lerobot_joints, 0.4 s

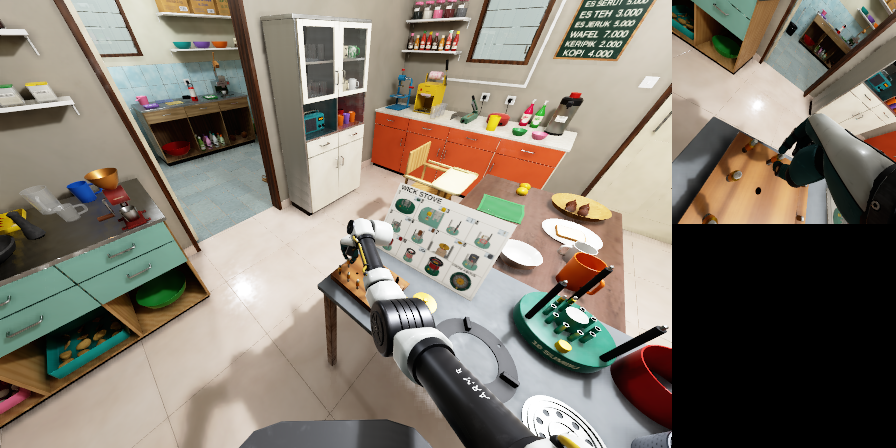R joints 50 -10 41 16 -61 -38, 661 -61 75, 0 0 -100, 76 64 0, 4, tips 15 33 124, 15 61 126, 7 44 74, -10 40 66, -21 39 60. Torso joints 413. Base. Head -1 39. Camera 82 -3 727, 77 -1 -64, -2 -100 0
{"j1.pos": 50.0, "j2.pos": -9.9, "j3.pos": 41.4, "j4.pos": 15.5, "j5.pos": -60.6, "j6.pos": -38.3, "grip.pos": 4, "thumb_x.pos": 14.8, "thumb_y.pos": 32.9, "thumb_z.pos": 124.2, "index_x.pos": 15.4, "index_y.pos": 60.7, "index_z.pos": 125.7, "middle_x.pos": 6.5, "middle_y.pos": 43.6, "middle_z.pos": 74.3, "ring_x.pos": -9.7, "ring_y.pos": 40.2, "ring_z.pos": 65.9, "little_x.pos": -21.0, "little_y.pos": 39.4, "little_z.pos": 59.7, "t1.pos": 413.3, "forward.pos": 0.0, "left.pos": 0.0, "turn_left.pos": 0.0, "pan.pos": -0.9, "tilt.pos": 39.0}

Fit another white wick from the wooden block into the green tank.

{"j1.pos": 49.9, "j2.pos": -9.7, "j3.pos": 40.8, "j4.pos": 16.0, "j5.pos": -59.8, "j6.pos": -38.7, "grip.pos": 1, "thumb_x.pos": 15.8, "thumb_y.pos": 36.9, "thumb_z.pos": 123.5, "index_x.pos": 16.9, "index_y.pos": 54.3, "index_z.pos": 124.1, "middle_x.pos": 6.5, "middle_y.pos": 44.1, "middle_z.pos": 73.7, "ring_x.pos": -9.7, "ring_y.pos": 40.2, "ring_z.pos": 65.9, "little_x.pos": -21.6, "little_y.pos": 39.3, "little_z.pos": 59.2, "t1.pos": 413.3, "forward.pos": 0.0, "left.pos": 0.0, "turn_left.pos": 0.0, "pan.pos": -0.9, "tilt.pos": 39.0}
